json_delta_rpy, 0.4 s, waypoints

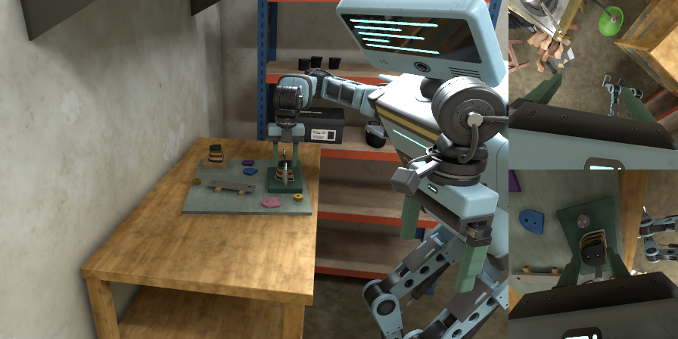R 400 -318 87, 0 0 -100, -97 26 0, 48. L 429 418 244, 0 0 -100, 0 -100 0, 110. Base. Camera 786 801 575, -23 -89 -40, -97 25 0

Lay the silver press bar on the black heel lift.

{"right": {"position": {"x": 1.3, "y": -0.1, "z": 12.4}, "rotation": {"roll": 0.0, "pitch": 0.0, "yaw": -0.5}}, "left": {"position": {"x": 0.0, "y": 0.0, "z": 0.1}}, "base": {"forward": -0.1, "left": -0.1, "turn_left": 0.0}}
